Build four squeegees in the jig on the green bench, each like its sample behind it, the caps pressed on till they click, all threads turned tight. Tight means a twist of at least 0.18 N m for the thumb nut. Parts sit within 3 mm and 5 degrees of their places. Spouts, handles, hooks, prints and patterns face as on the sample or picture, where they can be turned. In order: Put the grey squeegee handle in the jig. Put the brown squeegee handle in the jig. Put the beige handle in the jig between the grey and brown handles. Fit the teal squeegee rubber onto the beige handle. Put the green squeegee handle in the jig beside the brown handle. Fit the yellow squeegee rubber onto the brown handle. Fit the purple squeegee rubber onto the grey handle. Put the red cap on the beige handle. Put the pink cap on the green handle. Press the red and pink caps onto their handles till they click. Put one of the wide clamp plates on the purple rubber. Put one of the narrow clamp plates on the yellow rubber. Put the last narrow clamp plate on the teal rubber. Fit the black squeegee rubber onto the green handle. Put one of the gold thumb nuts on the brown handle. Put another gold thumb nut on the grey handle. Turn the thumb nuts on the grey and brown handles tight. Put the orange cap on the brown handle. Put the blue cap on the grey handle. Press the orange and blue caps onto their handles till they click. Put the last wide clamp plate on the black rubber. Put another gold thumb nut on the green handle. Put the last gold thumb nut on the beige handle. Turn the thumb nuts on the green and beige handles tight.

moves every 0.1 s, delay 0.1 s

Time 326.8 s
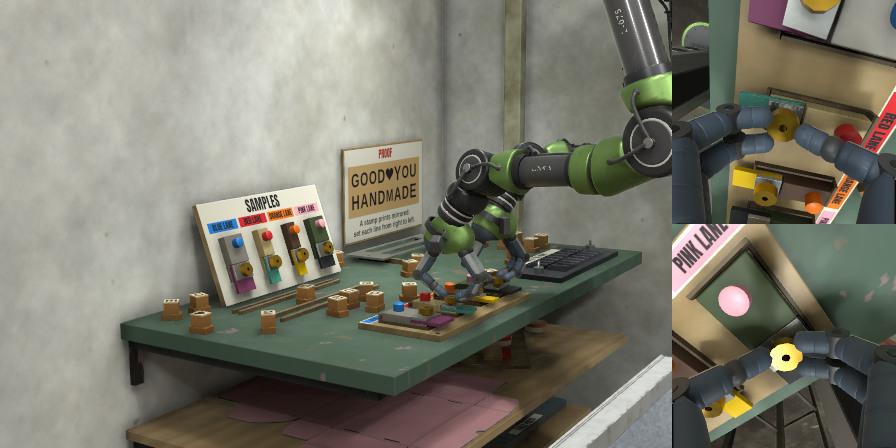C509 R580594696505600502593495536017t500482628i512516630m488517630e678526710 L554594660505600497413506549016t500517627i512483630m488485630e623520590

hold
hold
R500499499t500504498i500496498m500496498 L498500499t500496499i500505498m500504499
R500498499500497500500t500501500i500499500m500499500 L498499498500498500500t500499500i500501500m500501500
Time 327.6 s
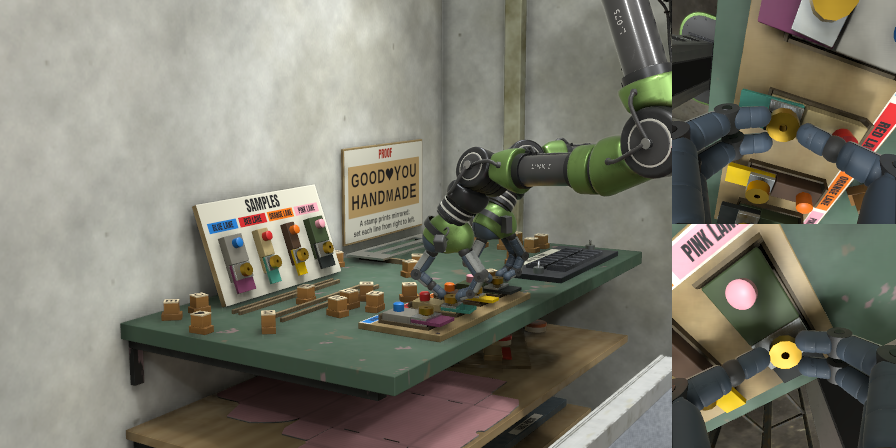C509 R580594696505600504585494553021t500480629i512518630m488519630e677526709 L554593659506600498406506532020t500519628i512481630m488483630e622520590

R500499500499429500500 L500499499500428502500t500501499
R500499499499423501500 L499499500500423502500t500500499
R499499499499421501500 L499499501500421502500
R500499499499420500500i500501500 L500499501500420501500m500499500
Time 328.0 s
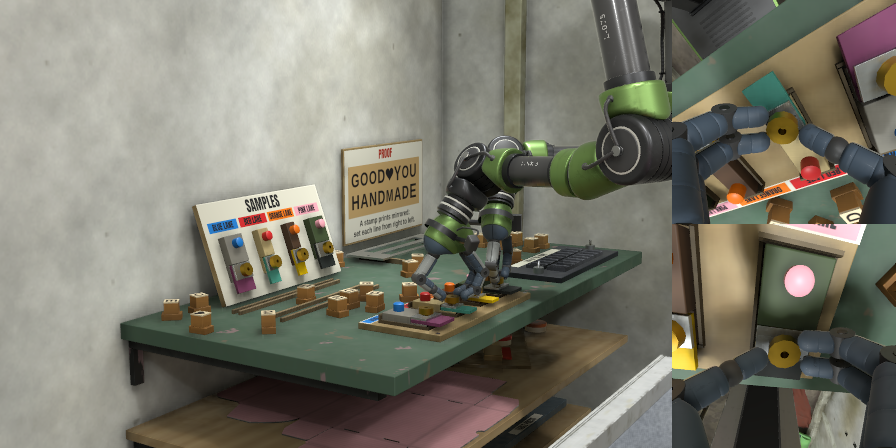C509 R580593696501600506523494597024t500479628i512519630m488520630e670527708 L554593659505600502410506456022t500520627i512480631m488482630e614523593

R500499499499428499500t500504501i500496501m500496501 L500499500500428501500t500498502i500505500
R501500499499450499500 L501500499499450500500
Rt500499501m500496501 L501500499t500498502i500505500m500500501
R502501500500490499500t500500499i500500499m500500499 Lt500501500i500500499
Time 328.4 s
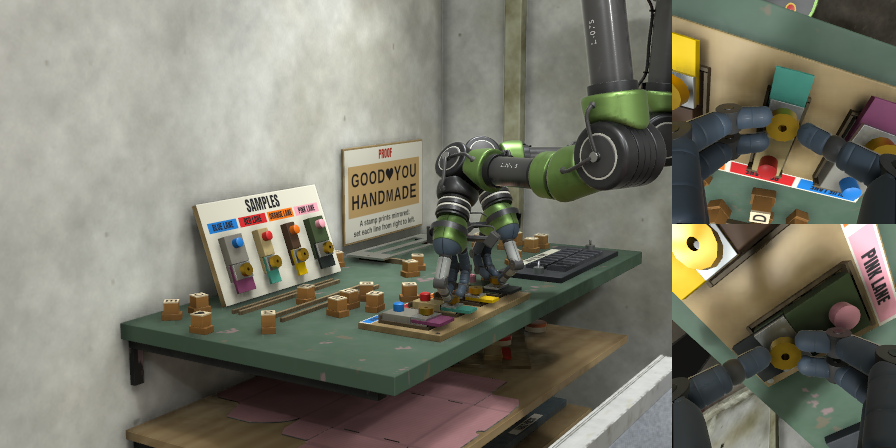C509 R580594696497600504452495588019t500481630i512516631m488518631e659527708 L553593659501600505462505407020t500519629i512483631m488481630e609525602

R501501500500504500500t500504497i500498498m500497498 L501501500500505500500t500497498i500503498m500503499
R501502500500529500500t500508496i500497498m500496497 L500502501500529500500t500494496i500504497m500505497
R500503500500553500500t500505498i500498499m500497499 L500503501500553499500t500496498i500503499m500503498
R500502500500570500500t500505498i500497499m500496499 L501502500500569500500m500502500
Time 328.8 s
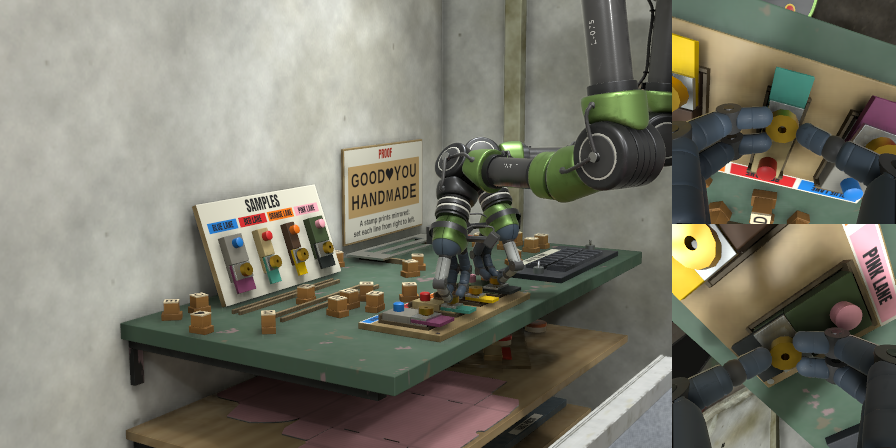C509 R580594696498600505463495593017t500482628i512515629m488517630e659527708 L553594659502600505452505413018t500518628i512483630m488484629e609525603

R500502500500577500500 L501501500500577500500t500496499i500504499m500502500
R501501500499580500500t500507497i500496499m500495498 L501501500500579501500t500495498i500505499m500503500
R501501499499578501500t500507496i500495498m500494497 L501501500499578501500t500494498m500504499
R501501499499572502500 L500501500500572501500t500493497i500506498
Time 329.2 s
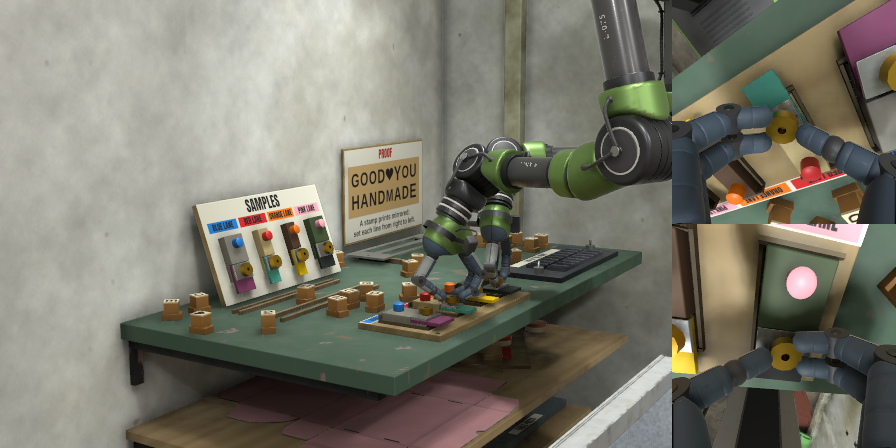C509 R579594696503600506544493590016t500483628i512515629m488517630e669527708 L553594660506600501403506477017t500518628i512483630m488484630e614523594

R500501499499565502500 L500501499500565501500t500492496i500507497m500505498
R500500499499552502500t500504499i500497499m500497499 L500500499501552502500t500496498i500504499m500503499
R500498499499533502500t500501500i500499500m500499500 L499499499501533502500t500500501i500501500m500501500
R500497499500508502500t500499500i500501500m500501500 L500498499501509501500t500502500i500499500m500499500
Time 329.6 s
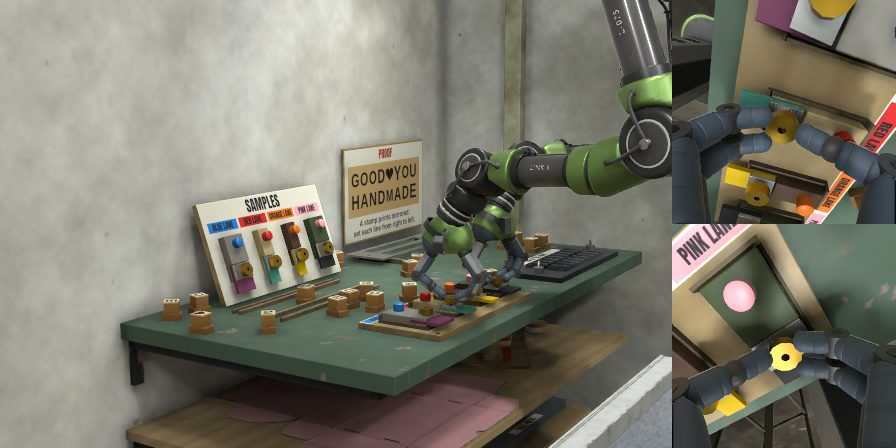C509 R580594696506600502591494541017t500482628i512515629m488517630e677526709 L554594660505600496411506545017t500517628i512483630m488484630e621520591

R500498499500481501500t500497500i500503500m500503500 L500498499501481501500t500503500i500497500m500497500
R500498499500461500500 L500499499501461500500
R500499499500445500500 L500499499501445501500
R500499499500434500500 L499499500501434501500
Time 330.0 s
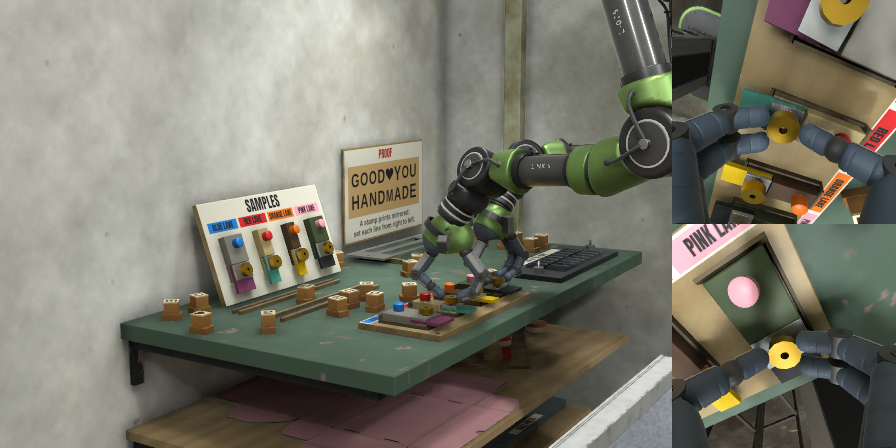C509 R580594696505600504581494558022t500480628i512518629m488519630e677526709 L554594659506600498404506527023t500520628i512480631m488481630e621520590

R500499499499426501500i500502500 L499499500500426501500t500500501i500499500m500499500
R499499500499422501500 L499499501500421501500t500501501m500499500
R500499500499420500500 L500498501499420501500t500501501m500499500
R500499500499420500500t500499501i500500501 L500499500499420501500i500501500m500500501
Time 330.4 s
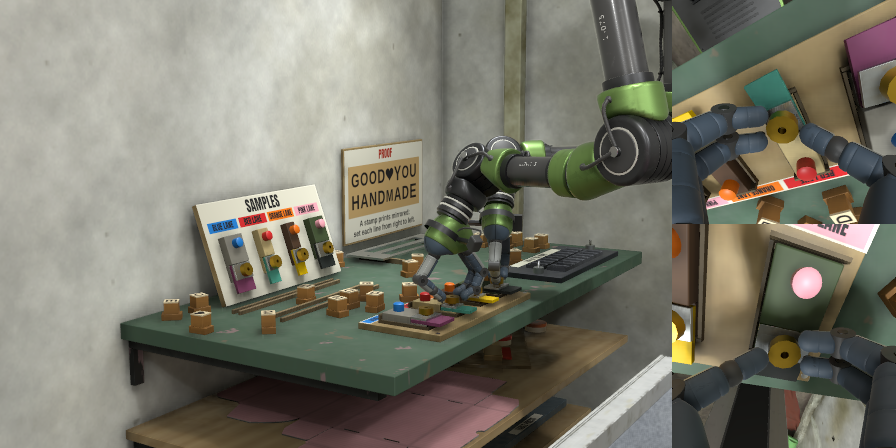C509 R580594696500600506514494599023t500479628i512520630m488520630e669527708 L554594659505600504415506448024t500521629i512479631m488480630e614523594

R501499499499436499500i500496501m500496500 L501499499499436501500t500496501i500505500m500504501
R501500499499460499500t500499501m500496501 L501500499499460500500
Ri500495501m500496501 Lt500495500i500505500m500505500
Rt500501500i500500499m500501500 Lt500499499i500501499m500501499
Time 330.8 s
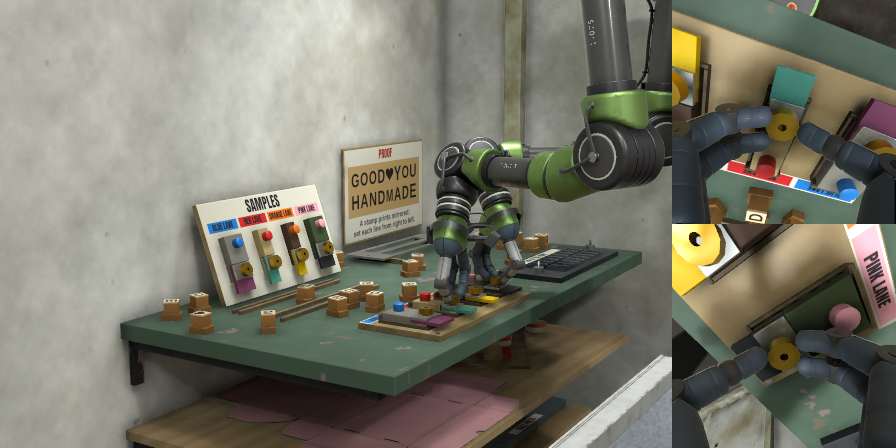C509 R579594696497600504450495587022t500478629i512517631m488517631e659527708 L553594659501600505464505407019t500519630i512482631m488483631e609525603

R501501499500514500500t500504498i500499498m500499498 L501501500500514499500t500495497i500504498m500503498
R501503499500539500500t500508496i500497497m500496497 L501503501500539499500t500492494i500507496m500505496
R501503500500562500500t500509495i500495497m500494497 L501503501500561500500t500493496i500506497m500504498
R501501500500574500500t500504499i500498500m500497499 L501502500500573500500t500495497m500503499
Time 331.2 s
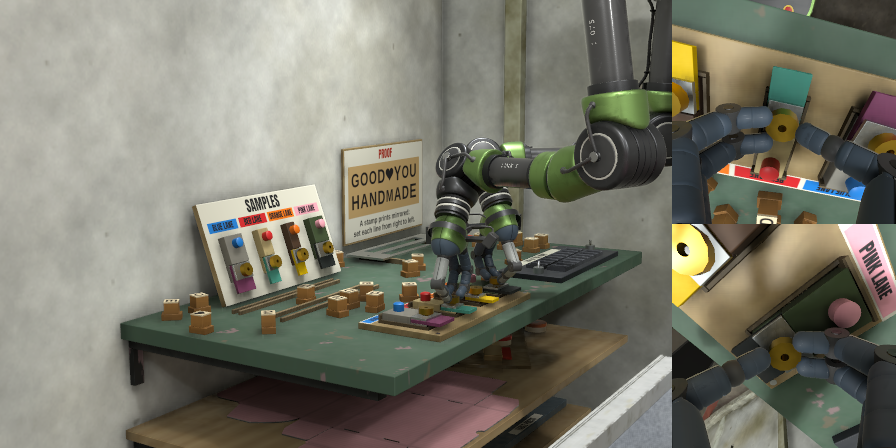C509 R579594696498600505469494595017t500482627i512515629m488517629e660527708 L553594659503600505446506416017t500517628i512483630m488485630e609525602

R501501500499578500500t500504499i500497500m500496499 L501502499500578501500t500494497m500503499
R501501499499579500500t500505498i500496499m500495498 L501501499499580501500t500493497i500507498m500504499
R501501499499575501500t500506497 L501501499499576501500i500507497
R500500499499569502500 L500501499500569501500
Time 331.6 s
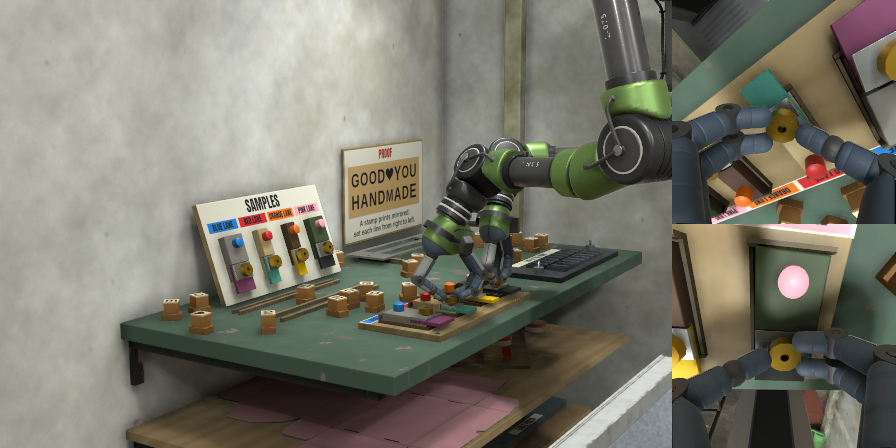C509 R580594696504600505552493585017t500482627i512515629m488516629e671527708 L553594660507600500401507486017t500517628i512483630m488485630e615522593

R500500499499561502500t500507497i500494498m500494498 L500501499501562501500
R499500499499545502500 L499501499501545502500
L499501499501526502500
R499500499500511502500 L499501498501511502500
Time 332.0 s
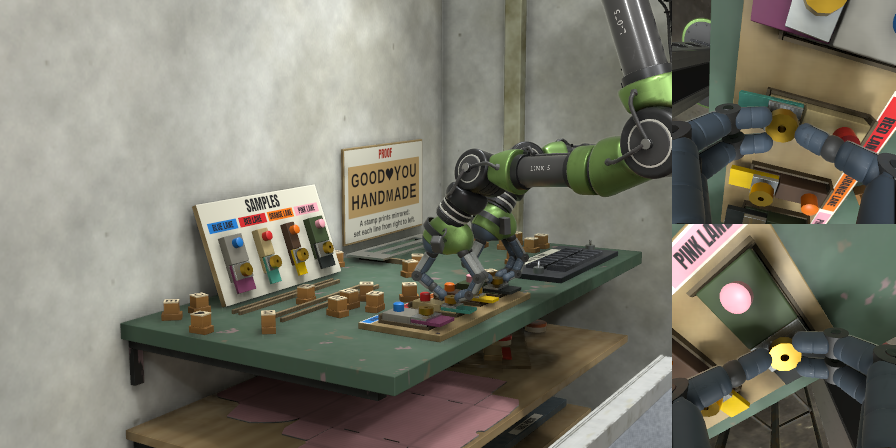C509 R580594696506600502592494538016t500482627i512515629m488516630e677526710 L554594660505600496412507547017t500517628i512482630m488484630e622520591

Li500509496m500505498
hold
hold
R500499499t500504498i500496498m500496498 L499500499t500495498i500505498m500503499
R500498499500497500500t500501500i500499500m500499500 L499499499500498500500t500499500i500501500m500501500
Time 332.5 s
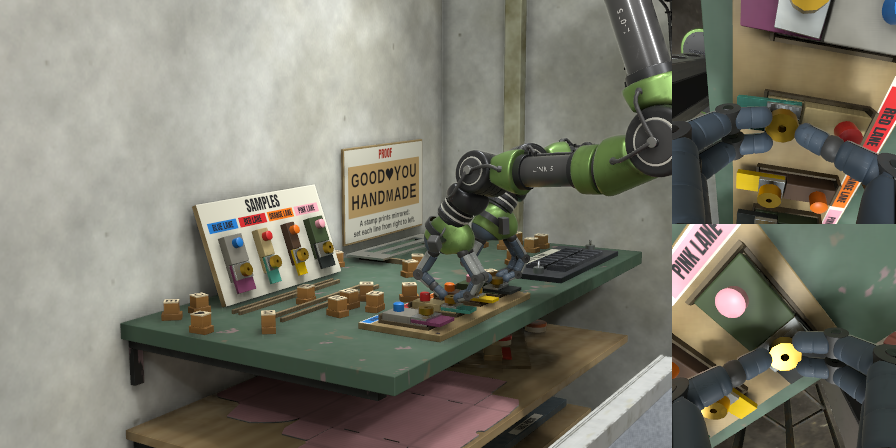C509 R580594696504600501594495533016t500482627i512515629m488516630e678526710 L554594660504600497415505552017t500517628i512483630m488484630e623519591

R500498499500483500500t500499500i500501500m500501500 L499498498500483500500t500501500i500499500m500499500
R500498499501466500500t500497500i500503500m500503500 L499498498500465500500t500503500i500497500m500497500
R500498499501450500500 L500499499501450500500
R500498499500437500500 L500499500501437501500
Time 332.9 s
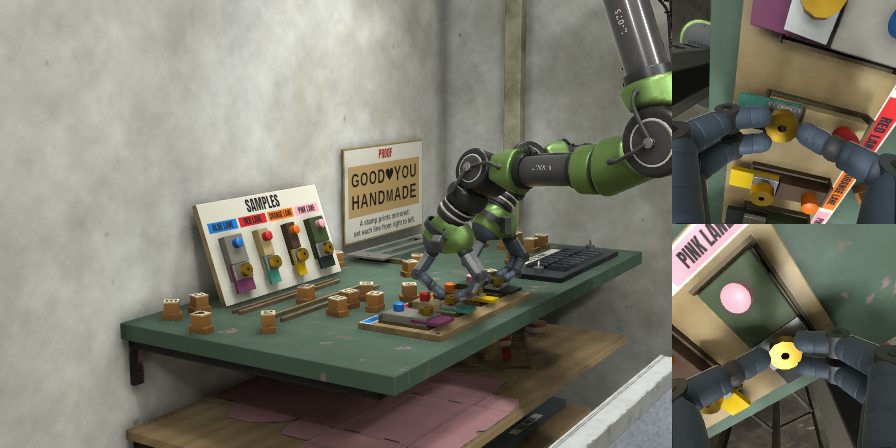C509 R580594696505600503588495547019t500481628i512516630m488518630e678526709 L553594659505600497408506539020t500519628i512481630m488483630e622520590

R500499499499428500500 L500499500500428501500m500498500
R500499500499423500500i500502500m500501500 L499499501500423502500
R500499500499421500500t500500501m500501500 L499499500499421502500
R500499500499420500500i500502500m500501500 L500499500499420501500t500501500
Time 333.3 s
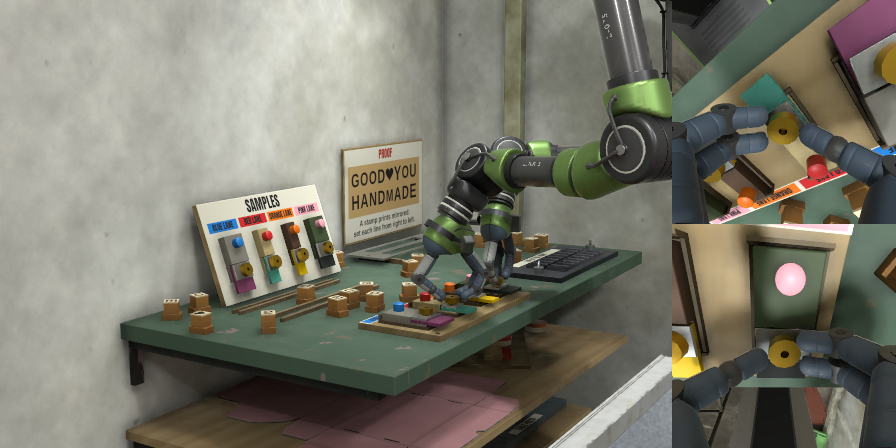C509 R580594696502600506533494594023t500479628i512518630m488519630e670527708 L554594659506600502406506466024t500520628i512479630m488480630e614523593

R501499499499427499500t500503502i500496501m500496501 L500499500499428500500t500496501i500505500m500504501
R501500499499450499500t500499501i500496501 L501500500499450500500
Rm500495500 Li500505500m500504501
Rt500502499i500500499m500499499 Lt500500499i500501500m500500499
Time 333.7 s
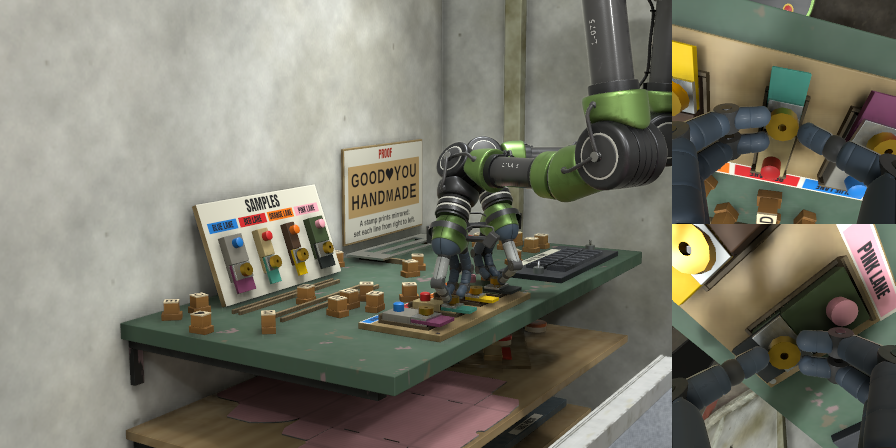C509 R580594696497600505455494589021t500480630i512517630m488518631e659527708 L553594659502600505459505409019t500518629i512482631m488482631e609525603

R501501500500505500500t500506498i500499499m500498499 L501501500500504500500t500497497i500503498m500502498
R501502500500529500500m500498499 L501502500500529500500t500493495i500505497m500504497
R500503500500553500500t500505498i500498499m500497498 L501503500500553499500
R500502500500569500500t500504498i500497499m500496498 L501502500500570500500t500495498i500504498m500503499
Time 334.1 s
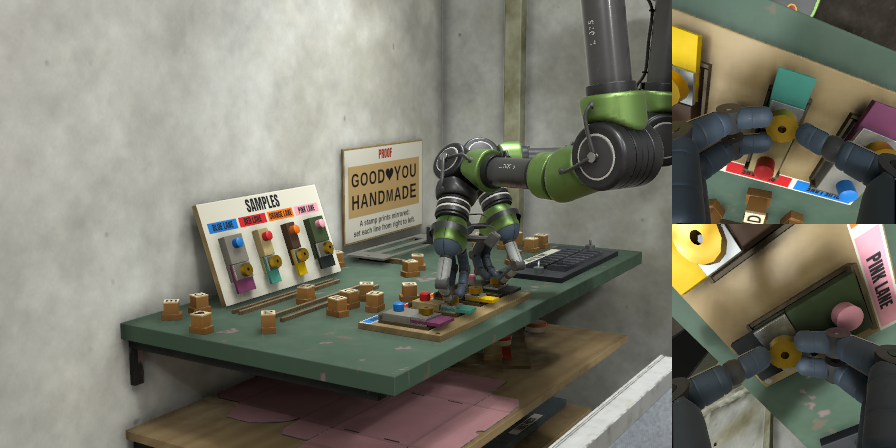C509 R580594696497600504456495590018t500482629i512516630m488516630e659527708 L553594659502600505459505409017t500517628i512483630m488484629e608525603

R500501499500577500500t500505498i500496499 L501502500500577500500t500495498i500505498
R500501500500579501500t500506497m500496498 L501502499500579500500t500494498i500506498m500504499
R500500500499578501500t500507497i500495498m500495498 L500502499499578501500t500493497m500505498
R500500500499572502500t500508497i500494498m500494498 L500501499500572502500
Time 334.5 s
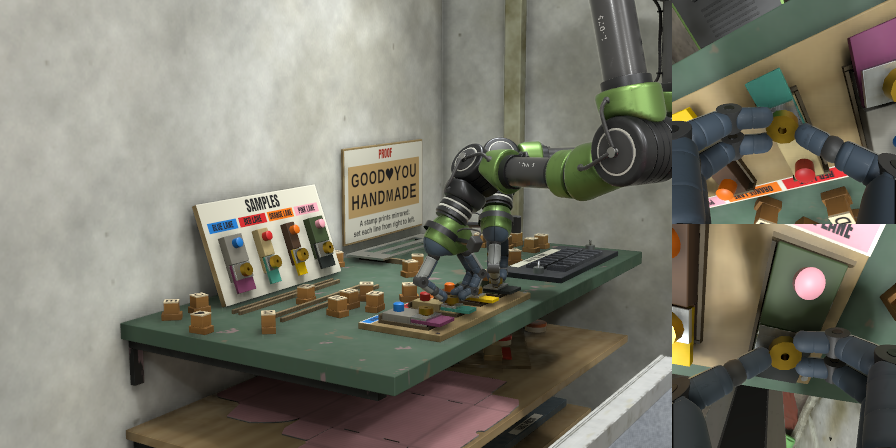C509 R580594696503600506534493594017t500482628i512516630m488516630e669527708 L553594660506600502406507467017t500517627i512483630m488484629e614523594

R500500499499565502500t500508496i500494497m500494497 L500501499500565502500
R499499499499552502500t500504498i500496498m500496498 L500501499501552502500t500496499i500503499m500503499
R499498499499533502500t500500499i500499500m500499500 L499499499501533502500t500499500i500501500m500501500
R499497499500508502500t500498500i500501500m500501500 L500498499501509501500t500501500i500499500m500499500
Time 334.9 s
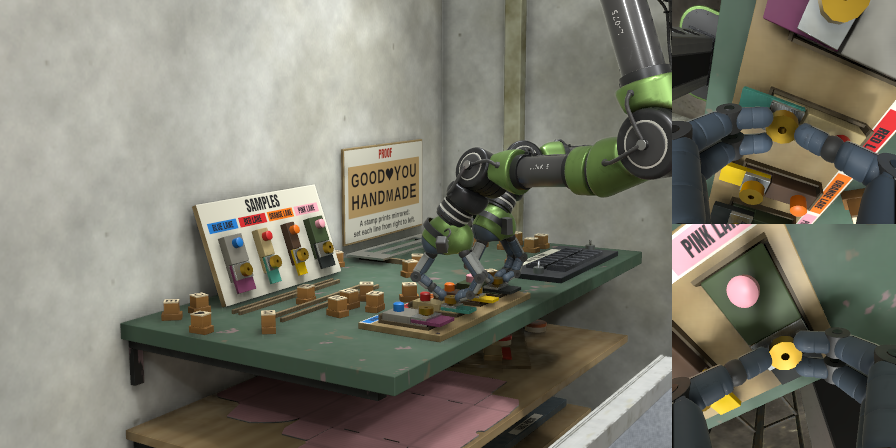C509 R580594696506600503589494546016t500483628i512516630m488516630e677526709 L554594660506600497408507539016t500517627i512483630m488484629e621520591

R500497499500481501500t500497500i500503500m500503500 L500498499501482501500t500503500i500497500m500497500
R500498499500461500500 L500499499501461500500
R500498499500445500500 L499499499500445501500
R500499499500434500500 L499499500500433501500
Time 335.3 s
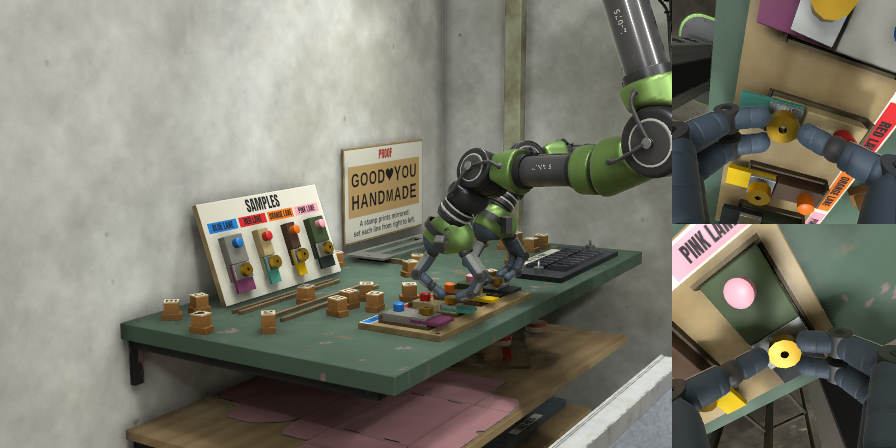C509 R580594696505600503586494551022t500479628i512518630m488518630e677526709 L554594659505600498406506534021t500519628i512481630m488482629e621520590

R501499499500426501500 L499499500500426501500
R500499500499422501500i500501500m500502500 L499499501500422502500
R500499500499420500500t500499501i500502500 L500499501500421501500m500499500
R500499500499420499500i500500501m500500501 L500499500500420501500t500501502i500500501m500500501
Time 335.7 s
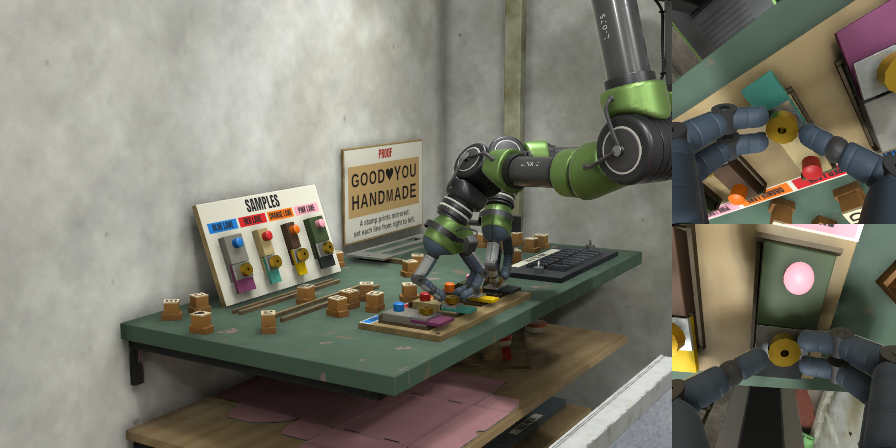C509 R580594696501600507525493597023t500479628i512519630m488519630e669527708 L554594659505600503409506458023t500520628i512480630m488481630e614523594

R500499499499435499500t500504501i500496500m500495500 L501499499499436500500t500497502i500504501m500504501
R501500499499460499500i500496500m500495500 L501500499499460500500m500504501
Rt500505500i500495500m500495500 Lt500495500i500505500m500505500
Rt500501499i500499500m500499499 Lt500498499i500502499m500500499
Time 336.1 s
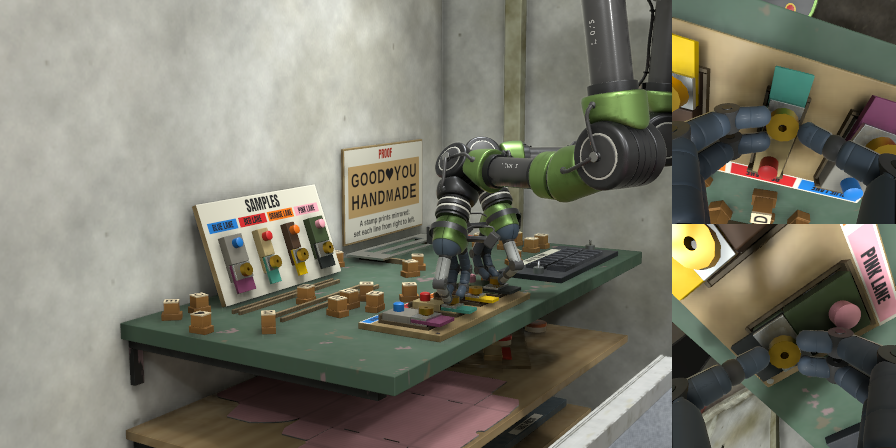C509 R579594696497600504452494588019t500481629i512517630m488517631e659527708 L553594659501600505462505408019t500519630i512482631m488483631e609525603

R501501500500514500500t500504497i500498499m500496498 L501501500500514500500t500496496i500504497m500502498
R500503500500539500500t500508495i500496497m500493496 L500502501500539499500t500494496i500505497m500503498
R500503500500561500500t500508495i500495497 L500503501500561499500t500495497
R501502499500574500500t500509496i500495498m500492497 L501502500499573500500t500494498i500506498m500504500
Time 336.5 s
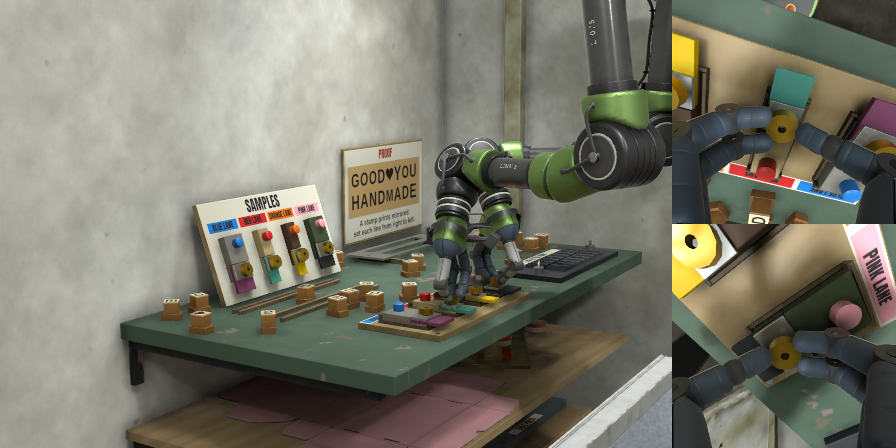C509 R579594696497600505461494592017t500482628i512515629m488517630e660527708 L553594659502600505453505412017t500517628i512482630m488485629e609525602

R501502499499579500500 L501501500499578501500t500493497i500507498m500504499
R501502499499580501500 L501501499500580501500t500492496i500508497m500505498
R501502499499576501500t500508496 L500501499500576501500t500491496m500506498
R501501499499569502500 L500501499500569501500
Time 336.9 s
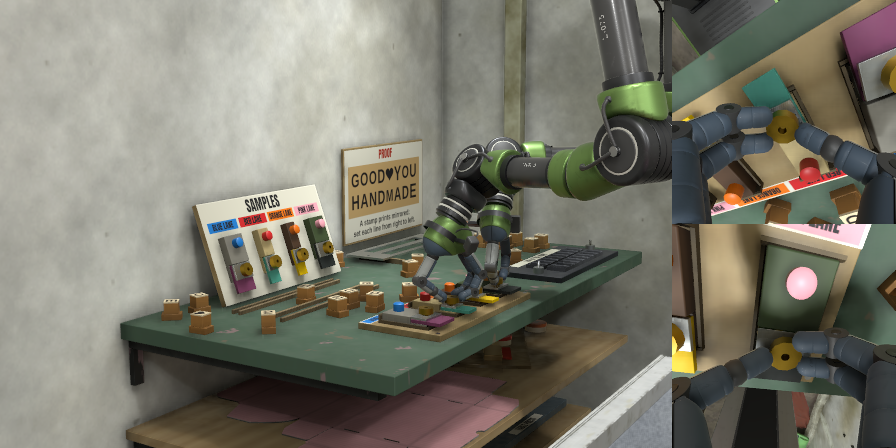C509 R579594697503600506542493590016t500483628i512515629m488517630e671527708 L553594660506600501403506475016t500517628i512483630m488485629e615522593

R500501499499561502500 L500501499500561502500
R500501498499544502500 L499501499501545502500t500492496
R500501498499526502500 L499501499
hold
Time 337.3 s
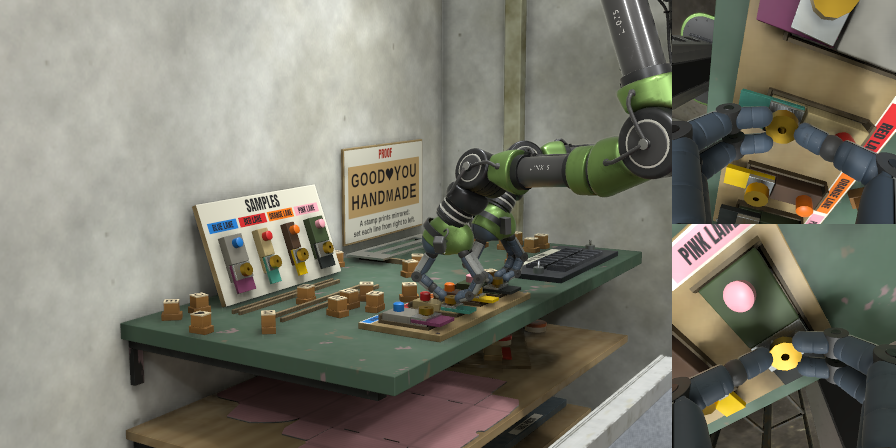C509 R579594697506600503591494542016t500483628i512515629m488517630e677526710 L554594660505600496410507544016t500517628i512483630m488485630e622520591

hold
hold
hold
R500500499t500505498i500497499m500495498 L499500499t500495498i500505498m500504499
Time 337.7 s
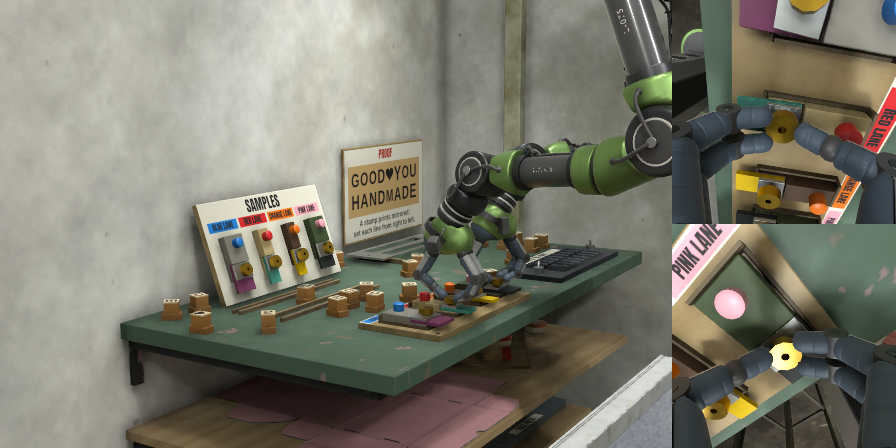C509 R580594696505600502594495533016t500483628i512515629m488517630e678526710 L553594660504600497415505552016t500517628i512483631m488485630e623519591

R500499499500497500500t500501500i500499500m500499500 L500498499500498500500t500499500i500501500m500501500
R500498499500482500500t500499500i500501500m500501500 L500498499500483500500t500501500i500499500m500499500
R500498499500465500500t500497500i500503500m500503500 L500498499500465500500t500503500i500497500m500497500
R501499499500450500500m500503500 L500499499501450500500i500496500m500496500
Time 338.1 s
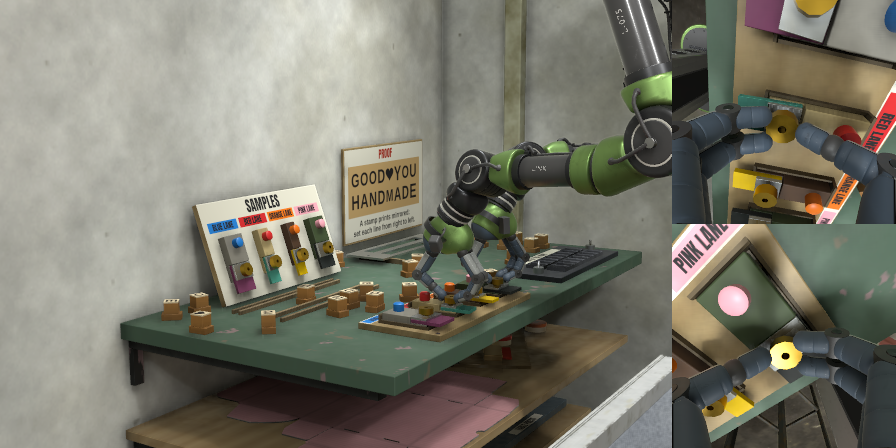C509 R580594696505600502591494542018t500481629i512516630m488518630e678526710 L553594659505600497411506544018t500518629i512482631m488484630e623520590

R501499499500438501500 L500499499501437501500t500502500
R501499500500429501500 L500499500500428501500i500499500
R500499500499423501500i500501500 L499499500500423502500
R499499500499421500500 L499499501499421502500t500501500m500499500
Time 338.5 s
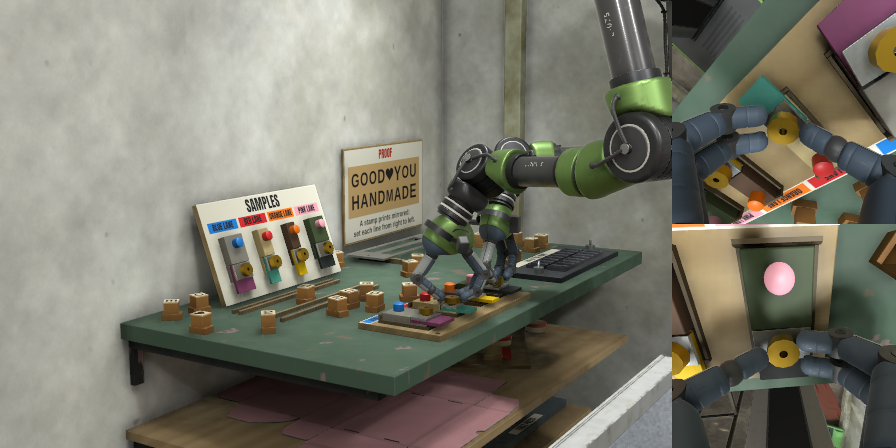C509 R580594696502600506544493590023t500479629i512518630m488520630e673527708 L554594659506600501403506477024t500520629i512479631m488480630e616522592

R499499500499420500500 L500499500499420501500
R500499499499427499500t500499501i500496501m500495500 L500499500499428500500t500496501i500505500m500505501
R501499499499450499500 L501500499499450500500
R501500499500473499500m500495500 Li500505500m500505500
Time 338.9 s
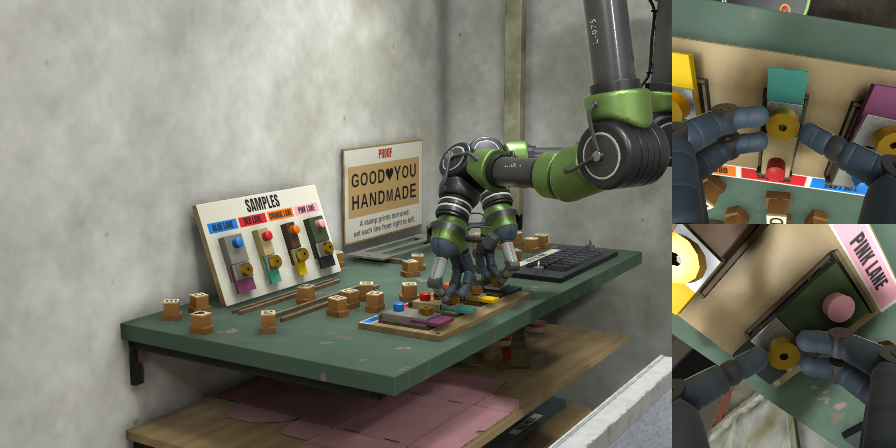C509 R579594696497600505461494592022t500479629i512517630m488518631e661527708 L553594659502600505453505412021t500519629i512481631m488482631e610525601

Rt500502500i500500499m500500499 Lt500499499i500502499m500501499
R501501499500505500500t500505498i500499499m500498499 L502501500500504500500t500495496i500504497m500502497
R501502499500529500500t500508496i500497498m500497498 L501502500500528499500t500493495i500506497m500504497
R501503500500553500500t500506497m500496498 L500503500500553499500t500494496i500505497m500503498
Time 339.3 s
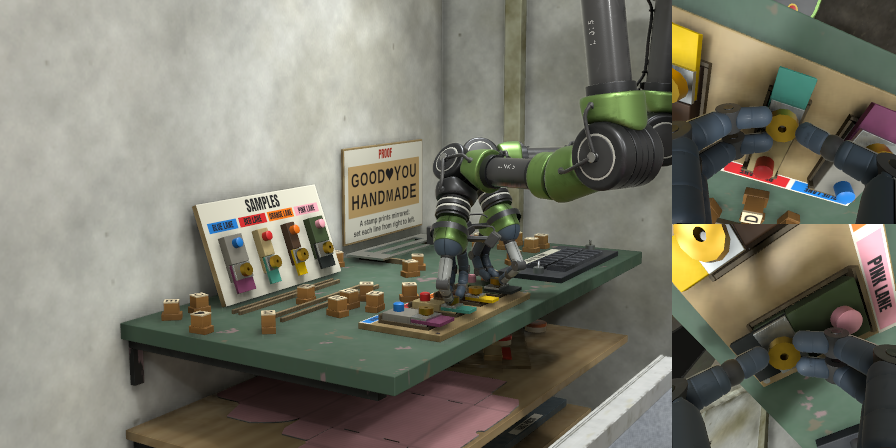C509 R580594696497600505451494587018t500480629i512515630m488517630e658527708 L553594659501600505463505407017t500517629i512482630m488485630e608526603

R501502500500570500500t500506497i500496498m500494497 L500502500500570500500t500494497i500506498m500504499
R501501500499577500500t500506497i500495498m500493497 L501501500500577501500t500493497i500507497
R501501499499580501500t500507497 L501501500500579501500i500508497m500505499
R500501499499578501500t500508497i500494498 L501501499499578501500t500492496
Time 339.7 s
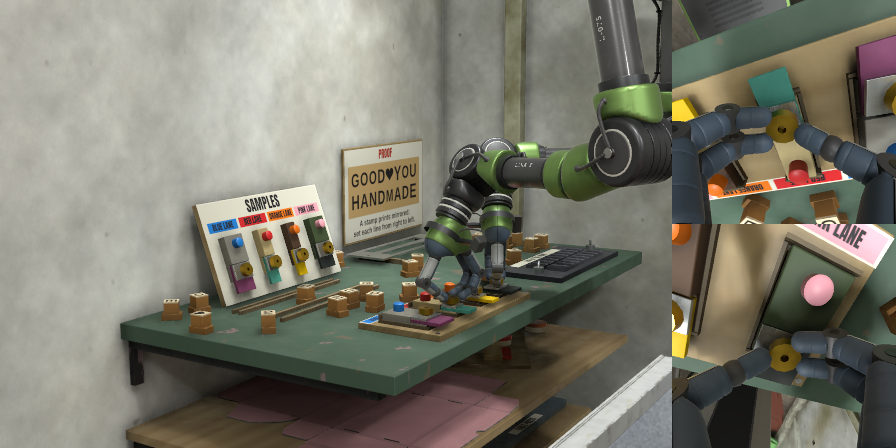C509 R579594696502600506523494597016t500482628i512514629m488516630e666527708 L553594660506600503410506456016t500517628i512482630m488485629e612524596

R500501499499572502500 L500501499500572501500i500508497
R500500499499565502500t500507497m500492497 L500501499500565501500m500505498
R500500499499552502500t500504499i500497499m500496499 L499500499501552502500t500496498i500505498m500503499
R499498498499533502500t500501500i500499500m500499500 L499499499501534502500t500499500i500501500m500501500
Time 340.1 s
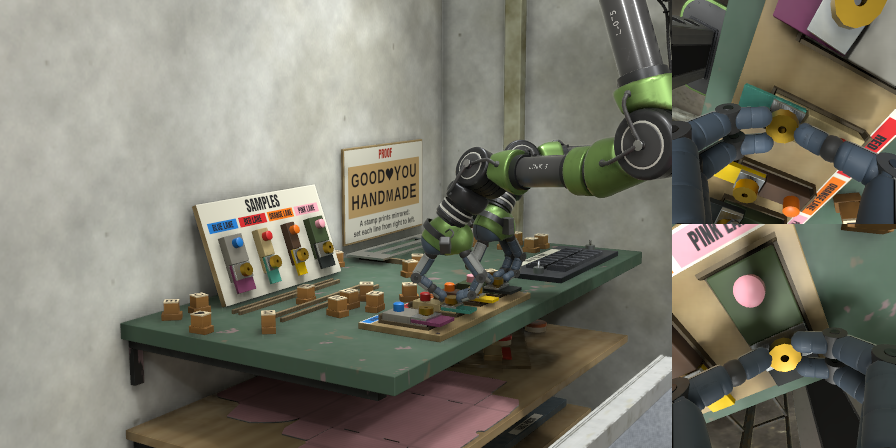C509 R580594697506600503586493551016t500482628i512514630m488517630e676526709 L554594660507600497406507533016t500516628i512482630m488485630e620520591

R499497498500508502500t500499500i500501500m500501500 L499498499501509502500t500501500i500499500m500499500
R500498498500481501500t500497500i500503500m500503500 L499498499501482501500t500503500i500497500m500497500
R500498499501461500500t500498499 L499498499501461501500
R500499499500445500500 L500499499501445501500
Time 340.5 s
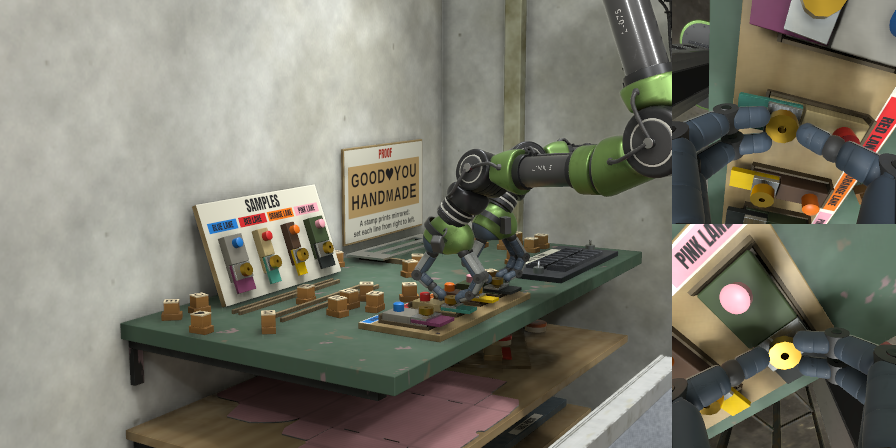C509 R580594696505600502589495546021t500480629i512516630m488519630e678526710 L554594659505600497408506540020t500519628i512480630m488483630e623520590

R500499499500434500500 L500499499500433501500t500501500
R500499500499426500500 L500499500500425501500
R500499500499422501500t500499502i500500501m500500501 L499499501500422501500t500501501i500501500m500500501
R500499499499436501500t500503502i500497501m500496501 L499499501500436501500t500497501i500505500m500504501
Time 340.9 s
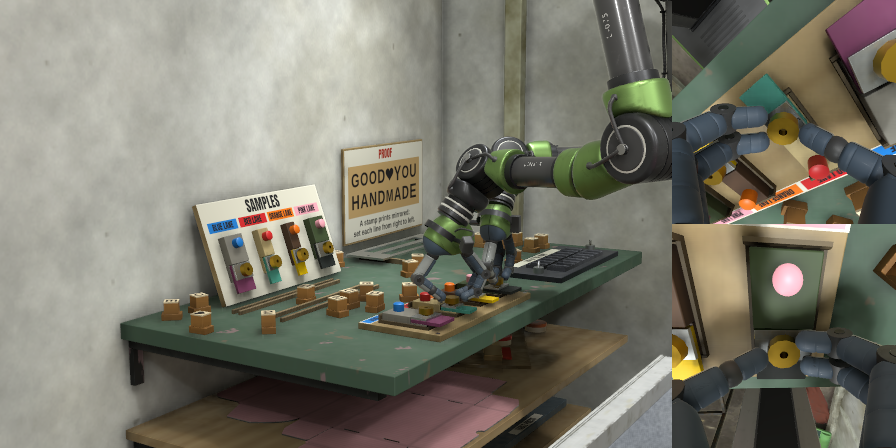C509 R580594696502600506536493593022t500479628i512517630m488520630e672527708 L554594659506600502405506468023t500520628i512479630m488482630e615522592

R500500499499460500500t500498501 L499500500499460501500
Rm500495500 Lt500496501i500505500
Rt500503498i500498498m500499498 Lt500499499i500501499m500501499
R501501500500511500500t500508496i500496497m500497497 L501501500500513500500t500496497i500504498m500504497
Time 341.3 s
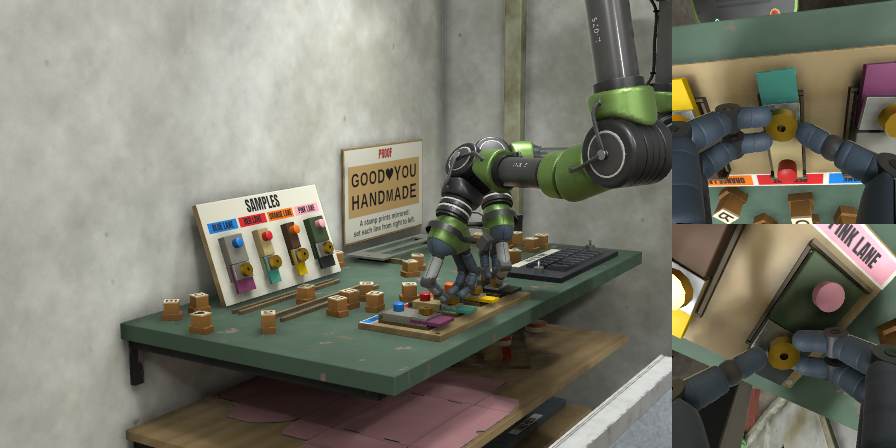C509 R579594696499600505491495599021t500478629i512515631m488516631e664527708 L553594659503600503429505430018t500518630i512482631m488484631e611524598

R501502500500533500500t500511495i500494497m500495497 L501503500500536500500t500492495i500506497m500507496
R501503500500552500500 L501503500500557500500t500493496m500506497
R501502500500562500500m500494498 L501502500500569500500t500493496
R500502500499564501500 L501502500500571500500i500507497
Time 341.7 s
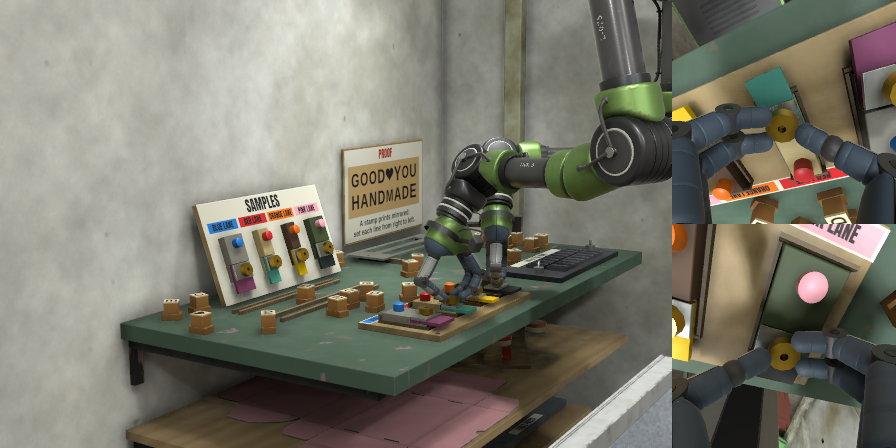C509 R580594696502600506526494596016t500482628i512514629m488516629e668527708 L553594660505600502407506463017t500517628i512482630m488485630e613523595

R500502499499561501500 L500502499500568501500
R500502499499554501500 L500502499500559501500
R500501499499537501500 L499501499500541502500
hold
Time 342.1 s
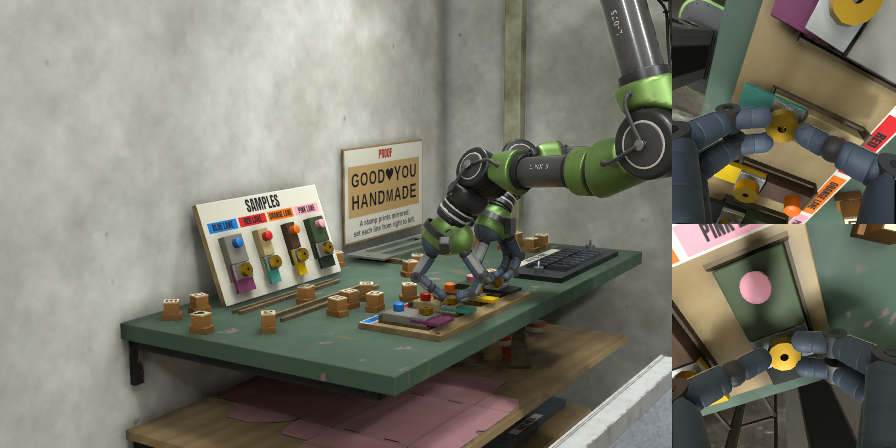C509 R580594696505600504579494560016t500482628i512514630m488516630e675526709 L554594660506600497406506533017t500517628i512482630m488485630e620520591

L499501498
R499502499500503501500
Lt500494498i500509497
hold
